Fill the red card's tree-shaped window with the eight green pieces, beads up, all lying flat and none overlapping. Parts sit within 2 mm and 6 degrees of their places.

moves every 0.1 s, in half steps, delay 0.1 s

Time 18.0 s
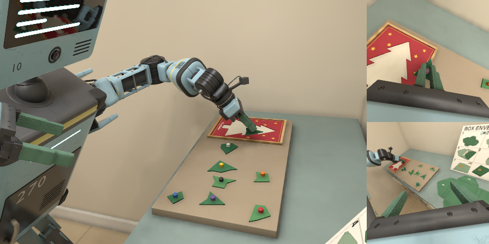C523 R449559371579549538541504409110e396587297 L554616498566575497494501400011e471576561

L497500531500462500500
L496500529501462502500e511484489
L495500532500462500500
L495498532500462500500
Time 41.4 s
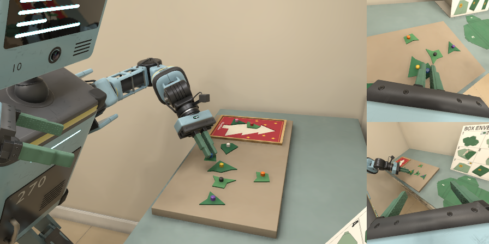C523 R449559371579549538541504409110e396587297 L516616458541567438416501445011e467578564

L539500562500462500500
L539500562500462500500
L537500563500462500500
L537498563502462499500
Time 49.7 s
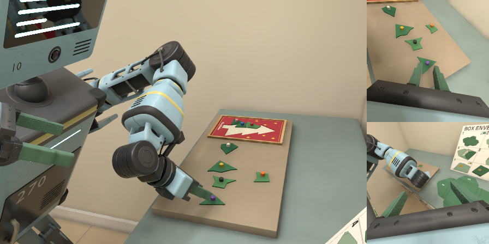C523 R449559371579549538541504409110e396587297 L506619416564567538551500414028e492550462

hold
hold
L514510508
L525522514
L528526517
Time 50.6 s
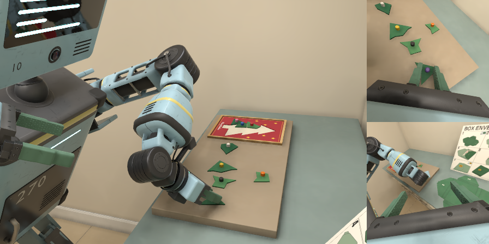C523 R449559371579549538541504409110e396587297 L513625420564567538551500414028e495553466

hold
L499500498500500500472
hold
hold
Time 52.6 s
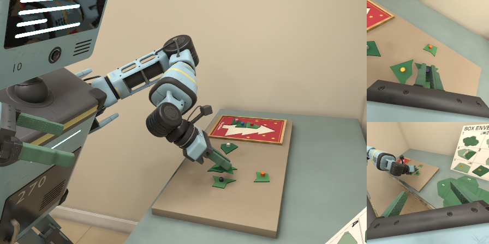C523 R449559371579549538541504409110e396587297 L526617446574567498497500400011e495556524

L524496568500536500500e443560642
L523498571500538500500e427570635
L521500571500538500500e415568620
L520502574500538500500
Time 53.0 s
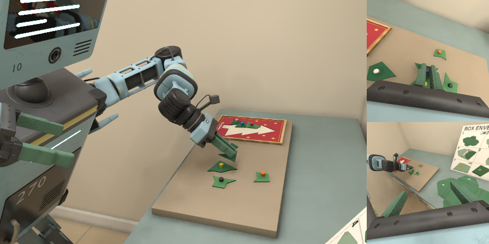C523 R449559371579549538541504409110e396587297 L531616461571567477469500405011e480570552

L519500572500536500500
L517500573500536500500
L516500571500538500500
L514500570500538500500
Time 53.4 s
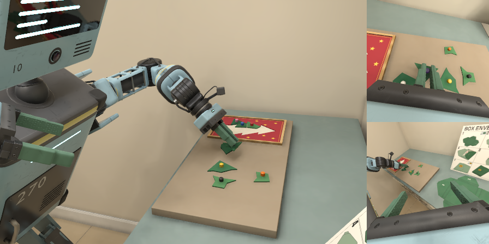C523 R449559371579549538541504409110e396587297 L535616477561567458444499417011e461582568

L511502569502536499500
L509504569502536499500
L507504568502538499500
L505502569500540500500
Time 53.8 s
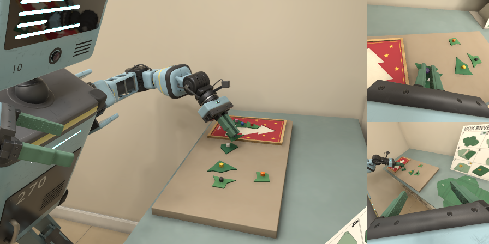C523 R449559371579549538541504409110e396587297 L537616490550567445426499432011e452586572

L504504567500540500500
L504506565500538500500
L501508564502538499500
L499510554502532499500
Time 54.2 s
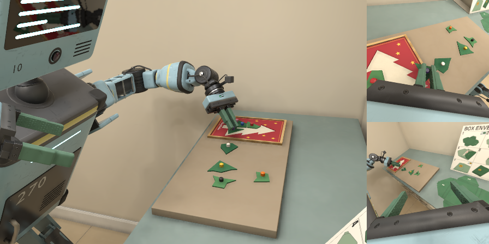C523 R449559371579549538541504409110e396587297 L538617505532566432410499456011e450588572

L500514539500526500500
L500516522
L499518509
L500516500502500499500
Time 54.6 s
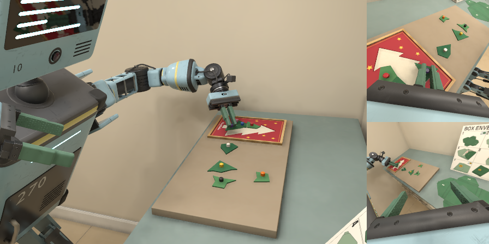C523 R449559371579549538541504409110e396587297 L538619514519566427403499474011e453586571

L500510500
L500504500
hold
hold
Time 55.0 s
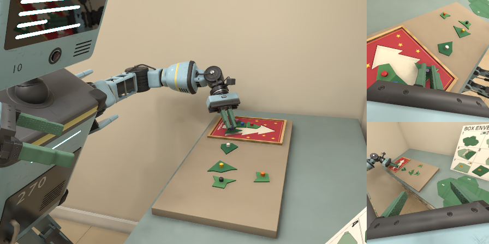C523 R449559371579549538541504409110e396587297 L538622515519567428403499474011e453586571

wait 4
L502502499
L501504497500502500500
L499504498
L500504500
L500506500
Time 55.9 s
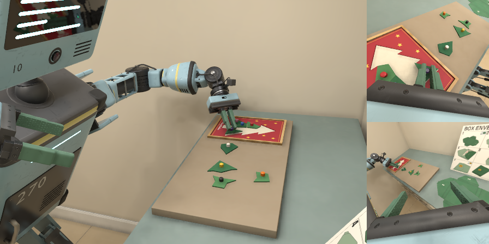C523 R449559371579549538541504409110e396587297 L538622514518567428403499475011e453586571

L500506500
L500504500
L500504500
L497504499
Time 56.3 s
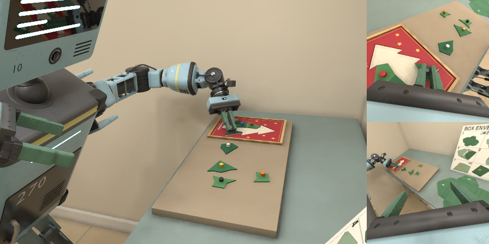C523 R449559371579549538541504409110e396587297 L538623514518567428403499475011e453586571

L497504497
L497502497
hold
hold
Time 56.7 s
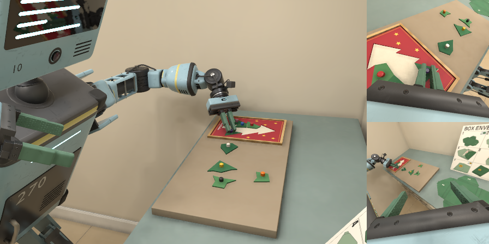C523 R449559371579549538541504409110e396587297 L538624514519567428403499475011e453586571

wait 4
L500500500500500500510
L500500500500500500508
hold
hold
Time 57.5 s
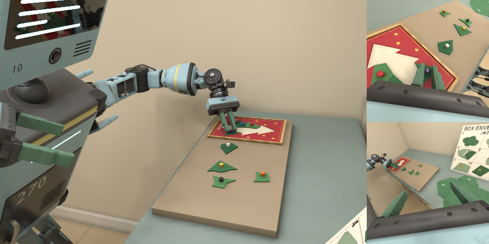C523 R449559371579549538541504409110e396587297 L538624514519567428403500475019e453586571

L500488496
L502464489
L505454464498502501500
L511462427498504501500
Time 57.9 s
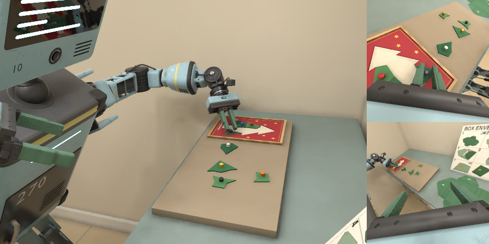C523 R449559371579549538541504409110e396587297 L538619512519567428403500475019e454585571

L514474403497506499509
L515484394497506499500
L515490394497506499500
L515496394499506498500e556468461
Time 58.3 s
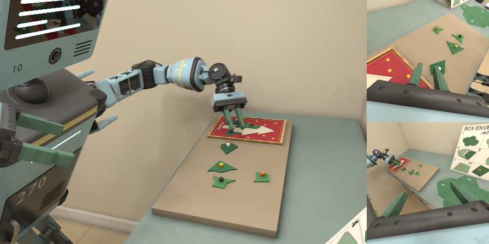C523 R449559371579549538541504409110e396587297 L541614491515565426402499479028e465580565

L515500394499506498500e559464454
L515504394497504499500
L516508395497504499500
L516510397497506499500
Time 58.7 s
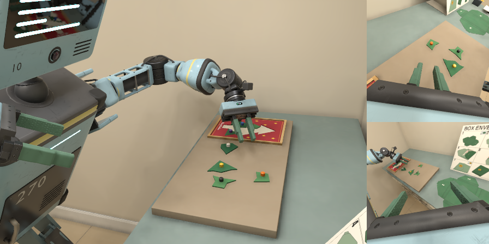C523 R449559371579549538541504409110e396587297 L544615470513565425402500483028e475575558

L513516411
L508518433499502498500
L506514459
L502508484
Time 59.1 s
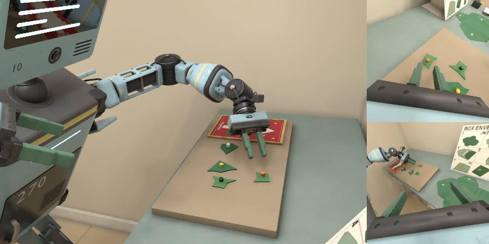C523 R449559371579549538541504409110e396587297 L547618451511564424401500486028e486572546

Le501496497
L500500500
hold
L500500500
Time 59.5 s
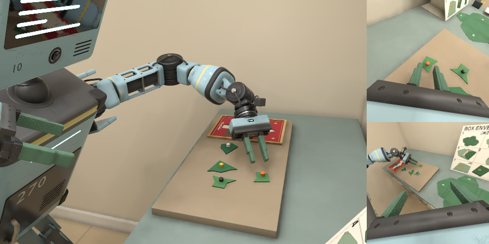C523 R449559371579549538541504409110e396587297 L547619449511564424401500486028e487572544

hold
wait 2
L501510487
L503520475
L503524469
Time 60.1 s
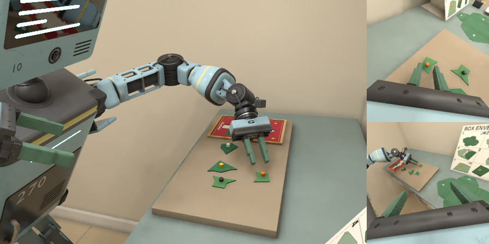C523 R449559371579549538541504409110e396587297 L547621446511564424401500486028e489572543

L504524471
L503516480
L503510490
hold
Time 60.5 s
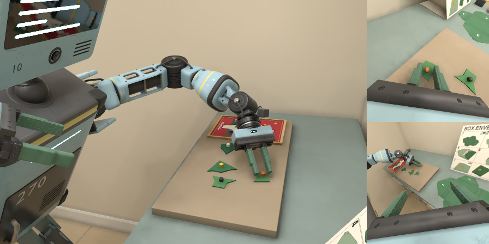C523 R449559371579549538541504409110e396587297 L548625441511564424401500486028e491573539

hold
L500500500500500500472
hold
hold
hold
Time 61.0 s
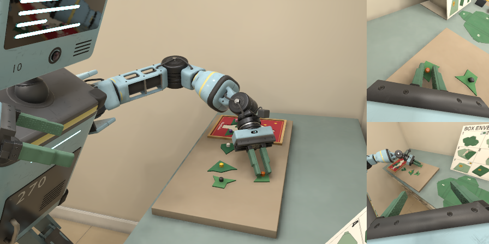C523 R449559371579549538541504409110e396587297 L548625441511564424401500486012e491573539

hold
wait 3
L500482504500496500500
L500466511500490500500
L500468522500478500500
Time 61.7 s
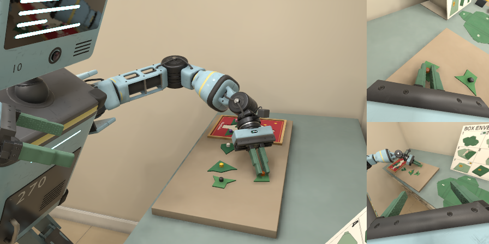C523 R449559371579549538541504409110e396587297 L548622442513564424401500484011e490571541

L499480530500468500500
L500488534500462500500e472482532
L501492536500462500500e472490532
L500494534498462501500e474502532
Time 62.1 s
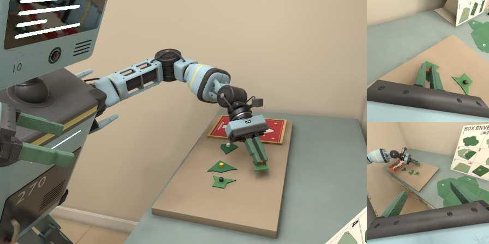C523 R449559371579549538541504409110e396587297 L548618449531564430408501460011e484567548

L500496534500462500500e478514528
L503498535500462500500e481520524
L503498535500462500500e484524521
L501496536500462500500e486520518
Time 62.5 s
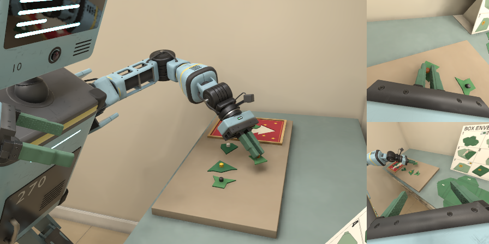C523 R449559371579549538541504409110e396587297 L548617455547564439421501439011e480570552

L501494536500460500500
L503496535500462500500
L503498535500462500500
L501498536500462500500
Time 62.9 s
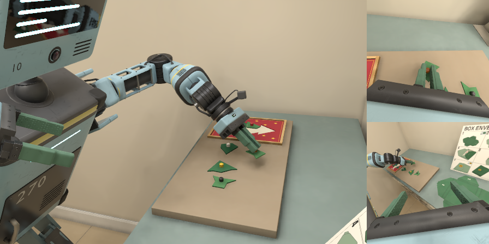C523 R449559371579549538541504409110e396587297 L548616463563564455441501419011e478573555

L499498537500462500500
L499500537500462500500
L498500535500462500500
L500498534500462500500e510486488
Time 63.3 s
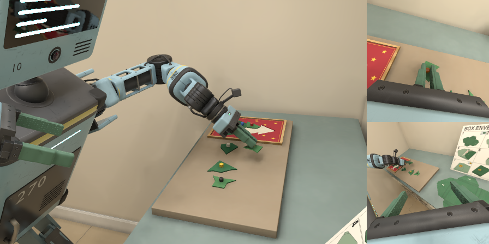C523 R449559371579549538541504409110e396587297 L548616472574564478471501404011e478574555

L500498534500462500500e512486487
L498498535500462500500
L498502535501462502500
L499500537501462502500
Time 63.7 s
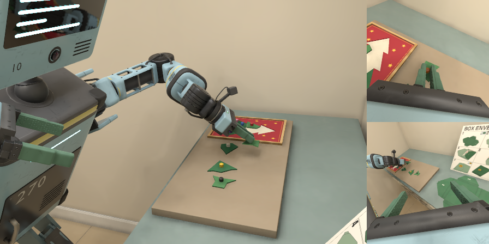C523 R449559371579549538541504409110e396587297 L548616480577563500499501400011e481571552

L499500537500462500500
L498500535500462500500
L498500535500462500500
L498500535500464500500e514486480
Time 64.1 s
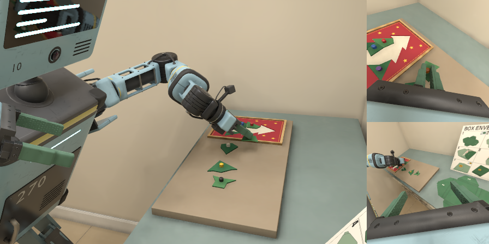C523 R449559371579549538541504409110e396587297 L548616487575564519524501403011e483571549

L497500536500464500500
L497500536501462502500
L497502536501462502500e515490477
L498502535502462499500e513490482
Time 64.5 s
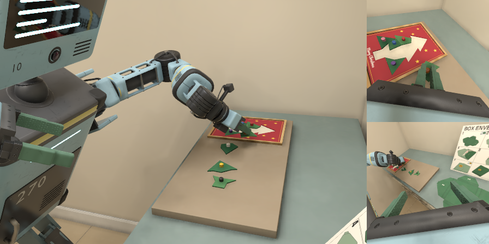C523 R448559371579549538541504409110e396587297 L547616495566564539550501414011e486569545

L498500535502462499500e513496482
L497502536500462500500e509496486
L497502536500462500500
L498500535500464500500
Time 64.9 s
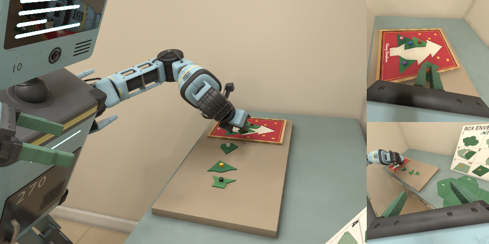C523 R449559371579549538541504409110e396587297 L547616503552564557573501432011e489567541

L498502535500464500500
L497504536500462500500
L497504536500462500500
L498504533501464502500e509492484
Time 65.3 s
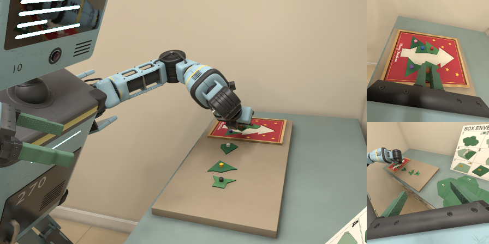C523 R449559371579549538541504409110e396587297 L546617512531563571591501458011e491569538

L496502534500462500500e508484482
L496504534500462500500e506490487
L496508534500464500500e505496490
L498510529500470500500e505496490
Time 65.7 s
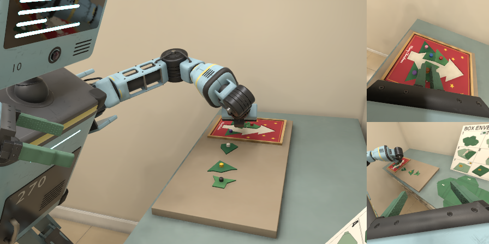C523 R449559371579549538541504409110e396587297 L545618519510563577599502486011e493566535

L500512522500478500500e503498492
L500514511500488500500
L499516503
L500514500
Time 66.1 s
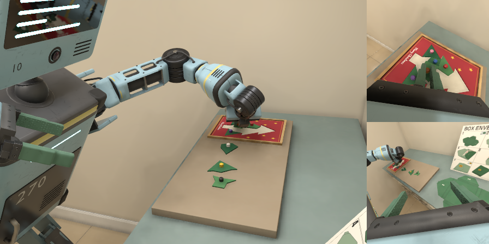C523 R449559371579549538541504409110e396587297 L545620523499563577600502500011e493566534

L500508500
L500504500
hold
hold
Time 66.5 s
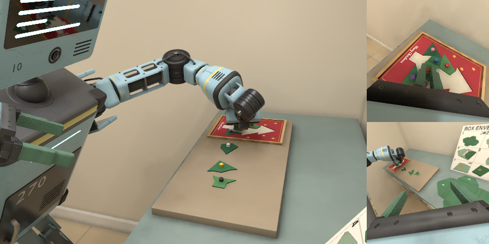C523 R449559371579549538541504409110e396587297 L545622523499563577600502500011e494567534

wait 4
L502502499
hold
L500504500500498500500
L500504500
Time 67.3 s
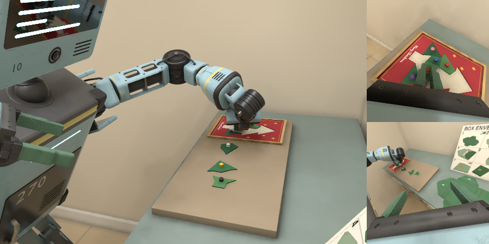C523 R449559371579549538541504409110e396587297 L545623523498563577600502500011e494567533

L499504498
L499504498
L500504500
L500504500
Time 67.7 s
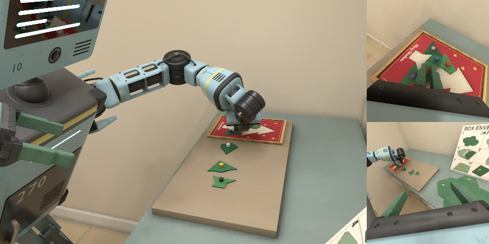C523 R449559371579549538541504409110e396587297 L545623523498563577600502501011e494568533

L500504500
hold
L500502500
hold
hold
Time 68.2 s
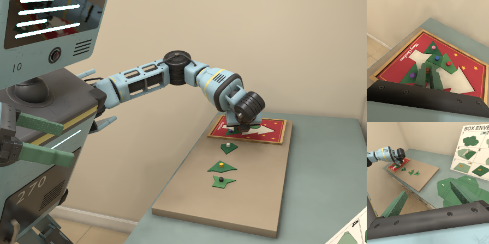C523 R449559371579549538541504409110e396587297 L545624523498563577600502501011e494568533

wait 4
L500500500500500500510
L500500500500500500508
hold
hold
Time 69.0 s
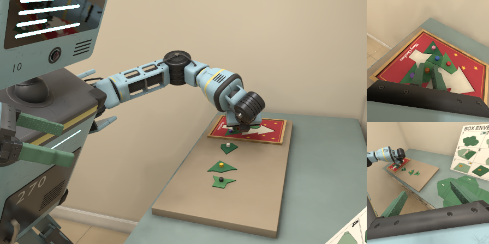C523 R449559371579549538541504409110e396587297 L545624523498563577600502501019e494568533

L499488498500502500500
L495464493500506500500
L488454479497514499500e487472511
L477462462497526499500e488470509
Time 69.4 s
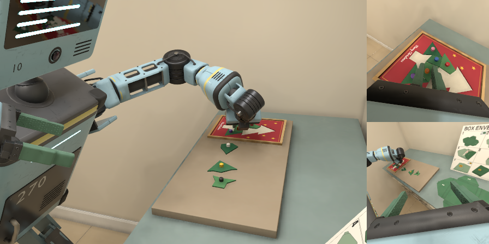C523 R449559371579549538541504409110e396587297 L545621522500563577600502499019e493567534

L471476451500534500509e488476509
L469486448500536500500
L469492448500534500500
L471494447500534500500
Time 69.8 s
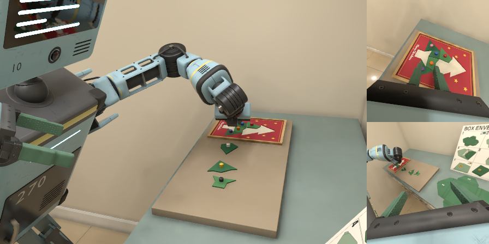C523 R449559371579549538541504409110e396587297 L539615512518564574597501475028e491562536

L471498447500536500500
L471500447498536501500
L472504449498536501500
L474506450498536501500e500488494
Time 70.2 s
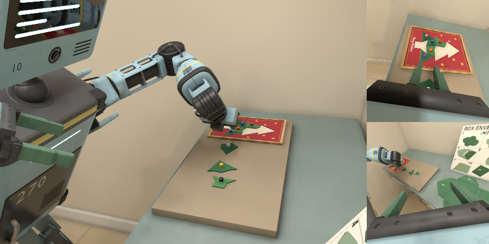C523 R449559371579549538541504409110e396587297 L532614499540565565585501447028e491560536

L475508452498536501500
L478510453498536501500
L485516461500530500500
L495520476500522500500
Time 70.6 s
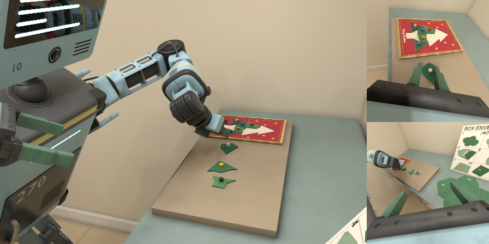C523 R449559371579549538541504409110e396587297 L527615490554565553570500428028e491559535

L503516490500514500500
L504510500
hold
hold
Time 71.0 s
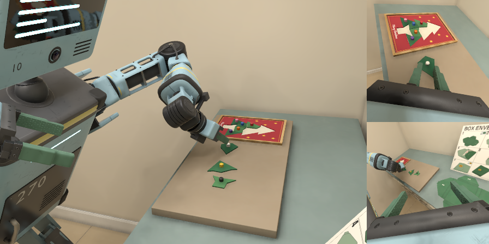C523 R449559371579549538541504409110e396587297 L527619486560565546561500421028e491560535

hold
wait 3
L512510508
L522520517
L525524520
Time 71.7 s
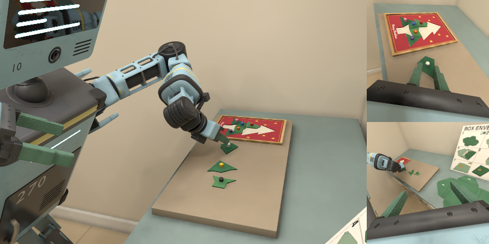C523 R448559371579549538541504409110e396587297 L528620488560565546561500421028e491562536

L522524517
L515516511
L508510505
L503504503
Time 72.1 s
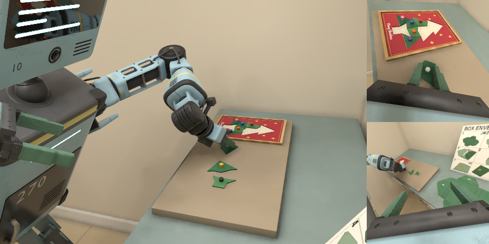C523 R449559371579549538541504409110e396587297 L532624491560565546561500421028e490564538

hold
hold
L500500500500500500472
hold
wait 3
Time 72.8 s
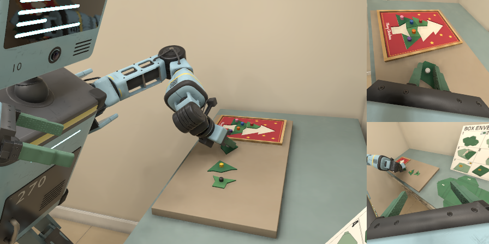C523 R449559371579549538541504409110e396587297 L533625491560565546561500421028e490564538

hold
hold
hold
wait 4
L507476506500504500500
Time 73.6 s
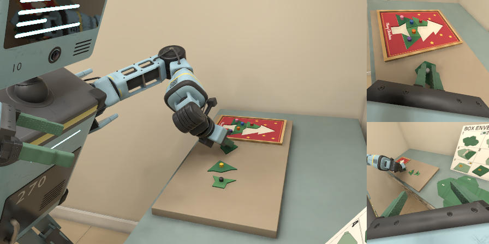C523 R449559371579549538541504409110e396587297 L533625491560565546561500421011e490564538

L515456516500510500500e475502540
L533460537498522501500e455526567
L550474558500532500500e436548589
L558484568500536500500e427560588
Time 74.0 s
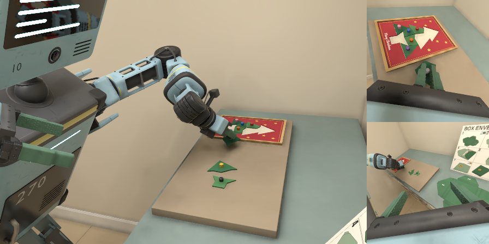C523 R448559371579549538541504409110e396587297 L538618497565566538551500414011e481569552

L561492569499538498500
L560500567501538497500
L557506564501538497500
L546516553500532500500
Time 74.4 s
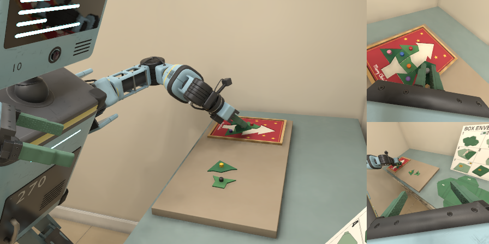C523 R449559371579549538541504409110e396587297 L549616510572565521529500404011e468578563

L534524538500524500500
L520522518500512500500
L506520504500504500500
L500514500
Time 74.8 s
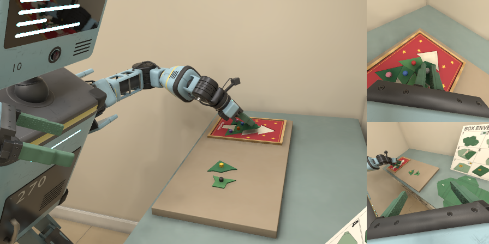C523 R449559371579549538541504409110e396587297 L557620518575565508511500401011e461582568

L498510501
hold
hold
hold
